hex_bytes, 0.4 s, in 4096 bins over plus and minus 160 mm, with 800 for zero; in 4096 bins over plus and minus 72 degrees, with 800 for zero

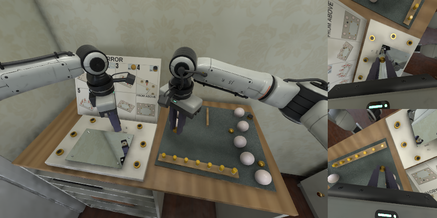R 47 410 317, 0 100 0, -74 0 68, 21. L -178 408 330, 0 100 0, 33 0 -94, 20. Base. Head -11 44. Camera 1340, 0 70 72, 100 0 0

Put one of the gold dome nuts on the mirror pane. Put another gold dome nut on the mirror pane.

BFD9A77F28027FC635FFF5336737E18027FB6F3FFF800800800800800
